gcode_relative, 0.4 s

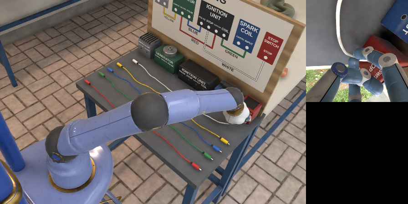R 633 -297 35, 54 -1 -84, 84 0 54, 14, tips 0 28 101, 8 -2 145, -8 -2 145. Base. Camera -163 -535 910, 52 44 -73, 69 -72 5

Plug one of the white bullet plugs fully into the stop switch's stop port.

G91 G1 X-11.1 Y0.3 Z-0.7 A0.0 B0.0 C0.0 S15.7
